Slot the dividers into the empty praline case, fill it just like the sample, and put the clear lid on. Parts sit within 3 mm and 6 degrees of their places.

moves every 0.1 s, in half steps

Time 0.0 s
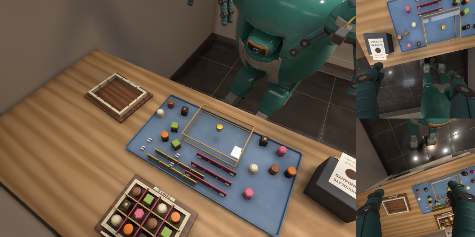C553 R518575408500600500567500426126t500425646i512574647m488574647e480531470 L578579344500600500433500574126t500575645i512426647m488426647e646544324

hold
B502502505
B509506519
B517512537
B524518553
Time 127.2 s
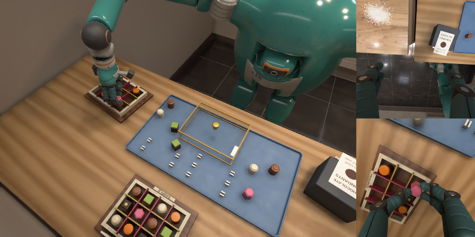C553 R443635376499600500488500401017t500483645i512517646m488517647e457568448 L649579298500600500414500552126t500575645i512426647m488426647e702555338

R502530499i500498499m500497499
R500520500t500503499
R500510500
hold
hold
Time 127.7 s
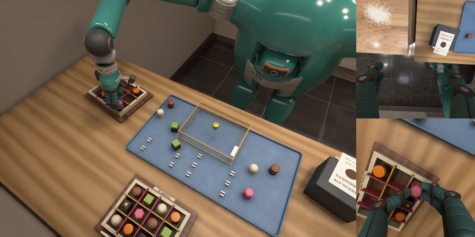C553 R443640376499600500490500400018t500483645i512517646m488517647e457570448 L649579298500600500414500552126t500575645i512426647m488426647e702555338

Rt500502499
Ri500498500m500498500
Rt500501500i500499500m500499500
R500502500t500499500i500501500m500501500
Rt500498501i500502500m500502500
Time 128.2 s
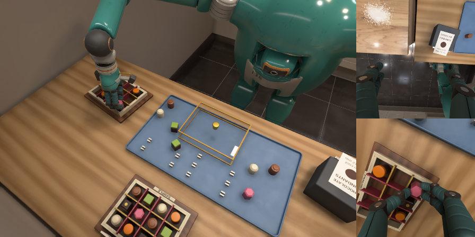C553 R443640376499600500491500400019t500482645i512518647m488518647e457570448 L649579298500600500414500552126t500575645i512426647m488426647e702555338

Rt500498500
Rt500498500
hold
Rt500498500
hold
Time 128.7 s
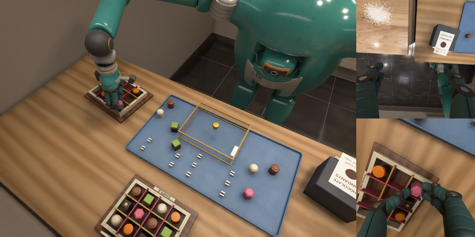C553 R443640376499600500490500400021t500482645i512520647m488520647e457570448 L649579298500600500414500552126t500575645i512426647m488426647e702555338

Rt500497501
hold
Rt500501501i500496500m500496499
Rt500501500i500498499m500497499
R500502500500502500500
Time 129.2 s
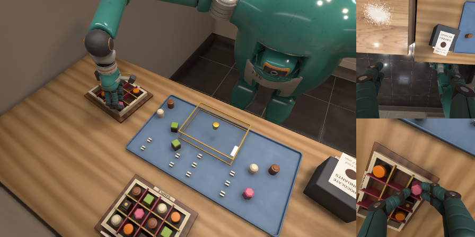C553 R443640376499600500490500400019t500482645i512517646m488518646e457570448 L649579298500600500414500552126t500575645i512426647m488426647e702555338

R499502498498504501500t500501500i500499500m500498500
R499500498498506501500i500499500m500498500
R502500499500510500500
R502500499500512500500
R499500498500510500500i500499500
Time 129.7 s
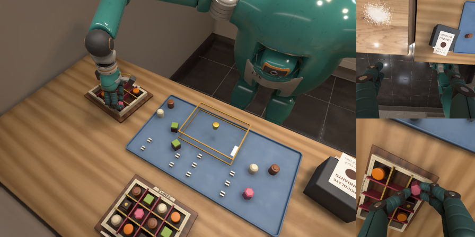C553 R443640376499600500483500401017t500483645i512517646m488516646e457570448 L649579298500600500414500552126t500575645i512426647m488426647e702555338

R499500498500510500500t500501500m500499500
R500500500500510500500
R500500500500508500500
R500500500500506500500i500499500
Rm500499500
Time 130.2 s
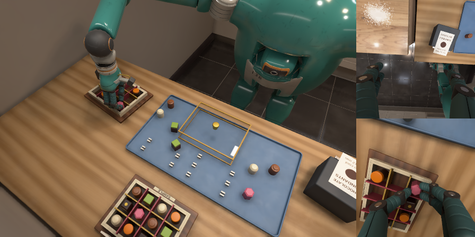C553 R443640376499600500476500403016t500483645i512516646m488516646e457570448 L649579298500600500414500552126t500575645i512426647m488426647e702555338

hold
Rt500501500
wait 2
Rm500498500
R500500500500498500500
R500500500500494500500t500501500i500499500
R500500500500492500500
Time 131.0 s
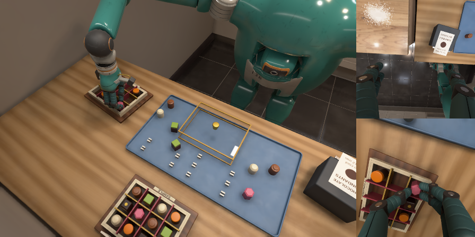C553 R443640376499600500478500402014t500484645i512515646m488515647e457570448 L649579298500600500414500552126t500575645i512426647m488426647e702555338

R500500500500488500500
R500500500500486500500
R498500501500484500500
R498502501500480500500
R499502498500478500500
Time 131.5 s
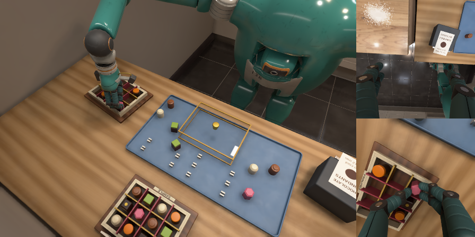C553 R443640376499600500493500400014t500484645i512514646m488514647e457570448 L649579298500600500414500552126t500575645i512426647m488426647e702555338

R499500498500480500500
R499500498500482500500
R500500500500484500500
R500500500500488500500
R500500500500490500500i500501501
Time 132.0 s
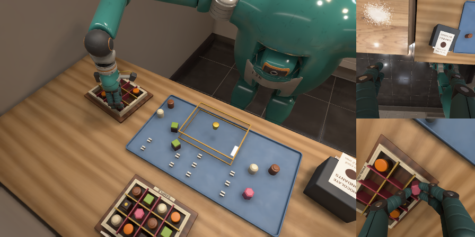C553 R443640376499600500508500400014t500484645i512514646m488514647e457570448 L649579298500600500414500552126t500575645i512426647m488426647e702555338

hold
R500500500500496500500
hold
hold
R500502500500498500500
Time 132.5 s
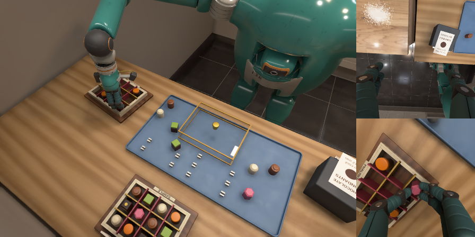C553 R443640376499600500511500401014t500484645i512515647m488514647e457570448 L649579298500600500414500552126t500575645i512426647m488426647e702555338

hold
R500500500500496500500m500500499
R500500500500492500500
R500500500500490500500
R500500500500490500500
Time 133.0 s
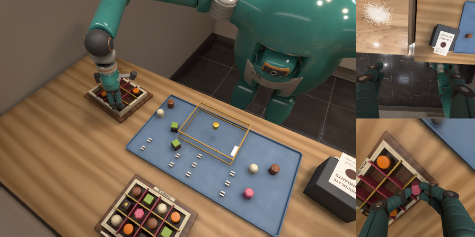C553 R443640376499600500517500401014t500484645i512515647m488514646e457570448 L649579298500600500414500552126t500575645i512426647m488426647e702555338

R500500500500490500500
R501502502500492500500m500500501
R501502502500494500500
R500500500
hold
hold
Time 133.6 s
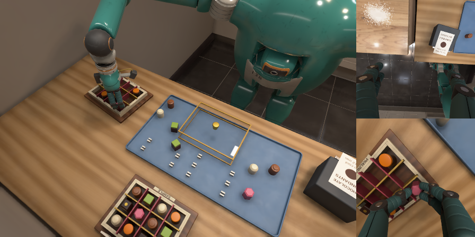C553 R443640376499600500522500403014t500484645i512515647m488514647e457570448 L649579298500600500414500552126t500575645i512426647m488426647e702555338

Rt500499500
Rt500498500i500502500m500502500
Rt500496500i500504500m500505500
Rt500496500
Rm500504500
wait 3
R500488500
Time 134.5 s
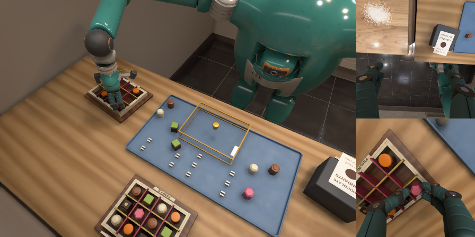C553 R443640376499600500522500403023t500479645i512519647m488520647e457570448 L649579298500600500414500552126t500575645i512426647m488426647e702555338

R504474498500498500500
R523468483500494500500
R544468464500492500500e499492473
R566476446500488500500
R581486435500484500500
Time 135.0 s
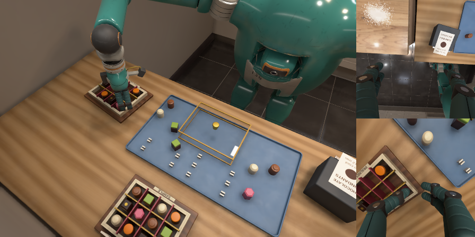C553 R454632367499600500530500404023t500479645i512519647m488520647e457569443 L649579298500600500414500552126t500575645i512426647m488426647e702555337

R588494431500482500500
R587498429500482500500
R587502429501482497500
R588506431501484497500e511512416
R588510431500484500500e517506415
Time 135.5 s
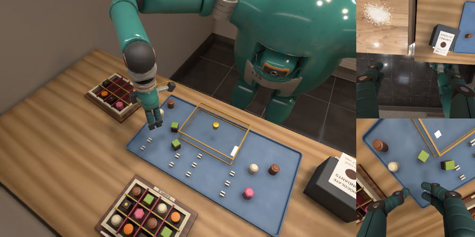C553 R475633351500600500543500410023t500479645i512519647m488520647e458573422 L649579298500600500414500552126t500575645i512426647m488426647e702555337

R584514433500484500500
R576518440500484500500
R563522449500488500500
R543522465500492500500
R524520482500494500500
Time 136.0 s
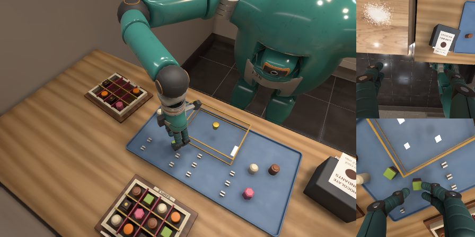C553 R494638336499600501554501416023t500479645i512519647m488520647e464577403 L649579298500600500414500552126t500575645i512426647m488426647e702555338

R511512494
R502504499
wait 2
R498502501t500497500i500503500m500502500
R498506501497498499500
R498512501t500498500m500502500
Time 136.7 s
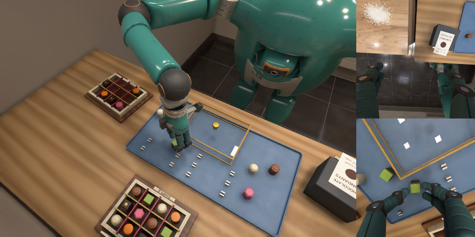C553 R494640335499600500555500417027t500477645i512521647m488521647e464578403 L649579298500600500414500552126t500575645i512426647m488426647e702555338

R499516503498496501500
R499516503
R500510500
hold
R500502500
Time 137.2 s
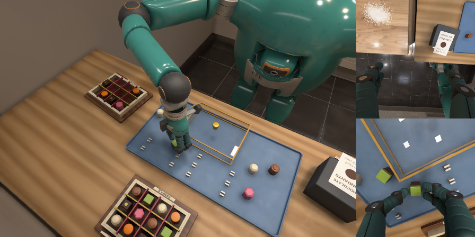C553 R494642336499600499557500418028t500477645i512522647m488522647e464580403 L649579298500600500414500552126t500575645i512426647m488426647e702555338

hold
hold
Rt500504500i500495500m500496500
Ri500494500m500495500
Rt500504500i500494500m500495500
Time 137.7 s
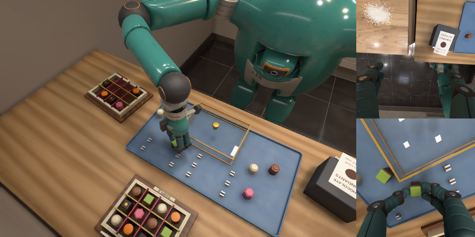C553 R494643336499600499557500418021t500480645i512518647m488518647e464580403 L649579298500600500414500552126t500575645i512426647m488426647e702555338

Rt500504500i500494499m500495500
Rt500499500i500498499m500495500
Rt500502499i500497499m500498499
Rt500506498i500495498m500497498
Rt500510497i500494498m500495498
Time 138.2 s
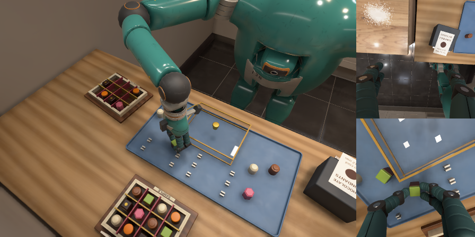C553 R494643336499600499557500418019t500480645i512516647m488516646e464580403 L649579298500600500414500552126t500575645i512426647m488426647e702555338

R500498500i500494498
R500488500i500493498m500494498
R496474502
R481466520500496500500
R463462541500492500500
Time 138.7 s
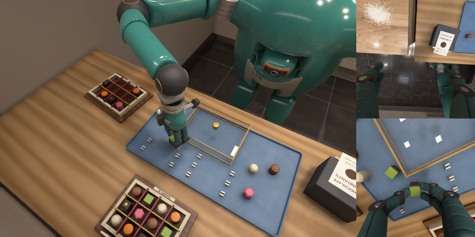C553 R493638337499600499558500418018t500481645i512516647m488516647e463578405 L649579298500600500414500552126t500575645i512426647m488426647e702555338

R444466560501490497500
R431472574502488499500e474470590
R426480582500486500500
R426482582500484500500
R424488583502484499500
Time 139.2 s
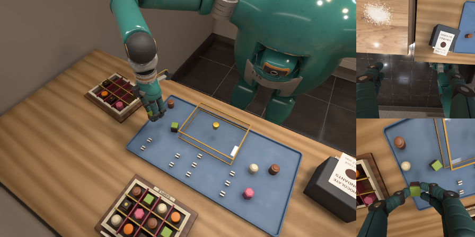C553 R475631356500600499567500426018t500481645i512516647m488516647e457571429 L649579298500600500414500552126t500575645i512426647m488426647e702555338

R424490583500486500500
R424494583500486500500
R425498580500484500500
R433504573502486499500
R443510563501490502500
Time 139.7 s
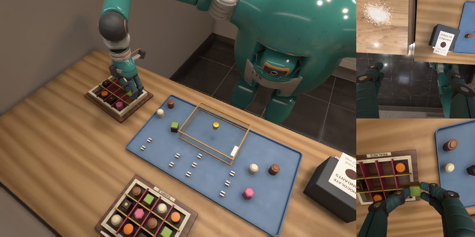C553 R454630380500600499577499436018t500481645i512516647m488516647e458566452 L649579298500600500414500552126t500575645i512426647m488426647e702555338

R460516543501492502500
R477518524
R491512509
hold
R500500500
hold
Ri500494498
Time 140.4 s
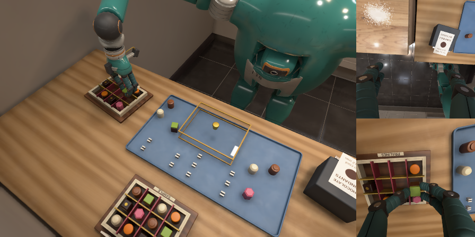C553 R450633384499600499579500438018t500481645i512516647m488516646e460565457 L649579298500600500414500552126t500575645i512426647m488426647e702555338

R501506497t500506498i500495499m500495499
R501514497500502500500t500505498i500496499m500496499
R502524499t500504499m500497499
R500530500500502500500i500496499
R500526500t500503499i500497499m500497499
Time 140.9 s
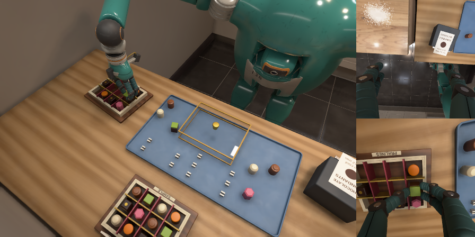C553 R450638384500600500578500437019t500481645i512516647m488517647e459566457 L649579298500600500414500552126t500575645i512426647m488426647e702555338

R500518500
R500508500m500498499
hold
R500502500
hold
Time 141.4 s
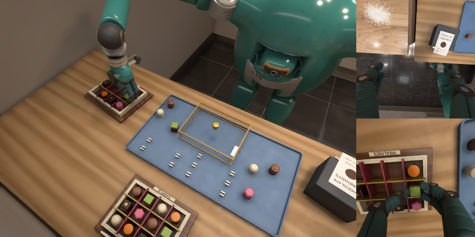C553 R450640384499600499578500437019t500481645i512516647m488517647e459567456 L649579298500600500414500552126t500575645i512426647m488426647e702555338

Rt500502499i500498499
Rt500501500i500499500m500499500
R500500500t500499500i500501500m500501500
Rt500498500i500502500m500502500
Rt500498500i500502500m500502500
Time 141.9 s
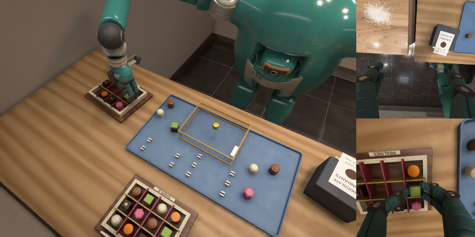C553 R450640384499600500578500437022t500479645i512518647m488518647e459567456 L649579298500600500414500552126t500575645i512426647m488426647e702555338

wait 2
Rt500499500
hold
Rt500499500
hold
R500498500
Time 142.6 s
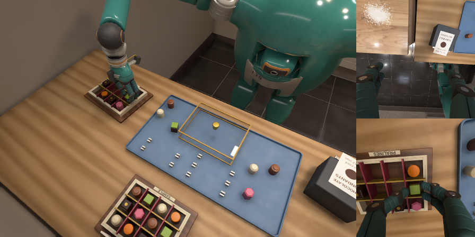C553 R450640384499600499578500437024t500478645i512519647m488519647e459567456 L649579298500600500414500552126t500575645i512426647m488426647e702555338

R500488500t500501500i500502500
R505476497m500501500
R524466485i500501499
R546464472
R570472457500498500500e493500463
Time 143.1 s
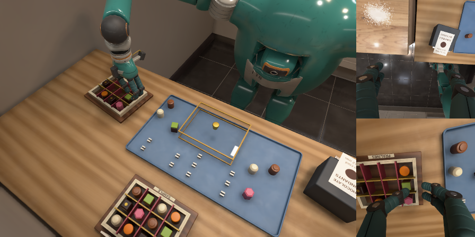C553 R455633381499600499578500437024t500479645i512520647m488520647e459566455 L649579298500600500414500552126t500575645i512426647m488426647e702555338

R587480447e491504446
R594486444500496500500e490510432
R594490444
R596492443502498499500
R596494443502498499500
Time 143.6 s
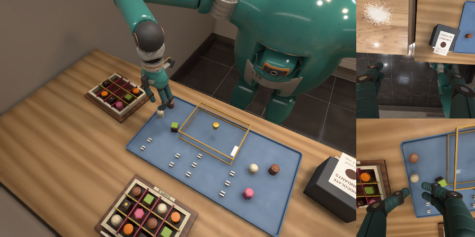C553 R482630365499600500580501439024t500479645i512520646m488520647e457569437 L649579298500600500414500552126t500575645i512426647m488426647e702555338

R596496443
R594498442500498500500e513510404
R594500444500496500500e521506402
R596500443
R596500443499498498500
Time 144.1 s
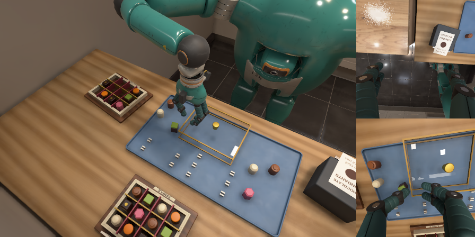C553 R507629350499600500581501441024t500479645i512520646m488520647e461572410 L649579298500600500414500552126t500575645i512426647m488426647e702555337

R594502444499498498500
R594504444500498500500
R594504444500496500500e557500412
R595506445
R595508445
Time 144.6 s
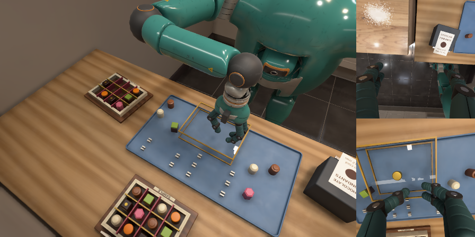C553 R533630335499600501582501443024t500479645i512520646m488520647e476574385 L649579298500600500414500552126t500575645i512426647m488426647e702555337

R594510444499498498500
R594510444
R594512444498496501500
R592516447
R583520452e582506455
